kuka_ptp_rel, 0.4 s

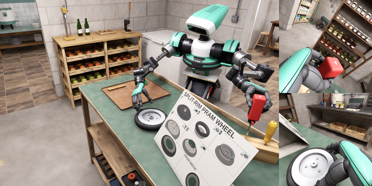R joints 74 20 -42 60 63 -49 30, 758 -65 904, 10 63 -77, 99 0 13, 96, tips 15 -12 123, 21 106 124, 4 106 125, -13 107 122, -28 105 102. L joints 92 53 -66 81 10 -82 150, 731 467 1078, 92 20 -35, 21 -98 1, 36, tips 15 -19 124, 20 -70 125, 4 -70 125, -12 -70 122, -28 -67 109. Torso joints 173. Base. Camera 1588 463 1523, -72 -50 -48, -57 82 0

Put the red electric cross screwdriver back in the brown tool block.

R: PTP_REL {A1 -0.02, A2 0.03, A3 -0.01, A4 0.10, A5 -0.05, A6 -0.02, A7 0.08}
L: PTP_REL {A1 -2.16, A2 0.21, A3 0.04, A4 0.03, A5 -0.47, A6 0.88, A7 1.45}
L: GRIP(20.8)
